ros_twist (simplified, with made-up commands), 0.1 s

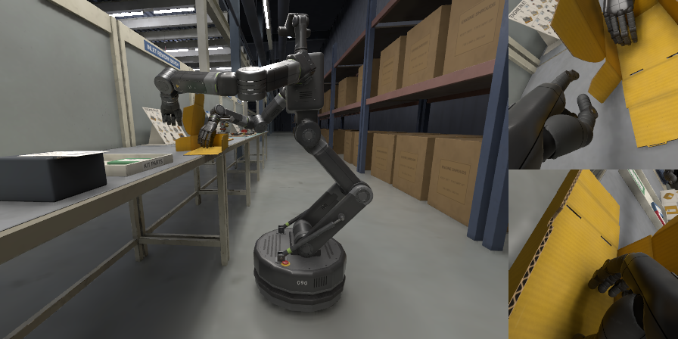R 512 -7 838, 21 1 -98, 5 100 2, 60, tips 14 9 124, 21 81 125, 4 86 125, -13 87 122, -28 89 109. L 540 323 924, 6 -12 -99, -40 91 -14, 0, tips 31 -84 88, 27 -143 97, 6 -40 64, -10 -38 58, -21 -38 54. Base. Camera 103 1261 938, 12 -98 -18, -99 -11 -2

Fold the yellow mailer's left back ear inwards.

right_twist: {linear: {x: -0.007, y: 0.004, z: 0.004}, angular: {x: 0.00, y: 0.00, z: 0.00}}
right_gripper: {position: 0.062}
right_thumb: {thumb_x: 0.000, thumb_y: 0.000, thumb_z: 0.000}
right_index: {index_x: 0.000, index_y: 0.000, index_z: 0.000}
right_middle: {middle_x: 0.000, middle_y: 0.000, middle_z: 0.000}
right_ring: {ring_x: 0.000, ring_y: 0.000, ring_z: 0.000}
right_little: {little_x: 0.000, little_y: 0.000, little_z: 0.000}
left_twist: {linear: {x: -0.222, y: -0.019, z: 0.072}, angular: {x: -0.04, y: -0.04, z: 0.53}}
left_gripper: {position: 0.000}
left_thumb: {thumb_x: 0.000, thumb_y: 0.000, thumb_z: 0.000}
left_index: {index_x: 0.000, index_y: 0.000, index_z: 0.000}
left_middle: {middle_x: 0.000, middle_y: 0.000, middle_z: 0.000}
left_ring: {ring_x: 0.000, ring_y: 0.000, ring_z: 0.000}
left_little: {little_x: 0.000, little_y: 0.000, little_z: 0.000}
cmd_vel: {linear: {x: 0.000, y: 0.000}, angular: {z: 0.00}}
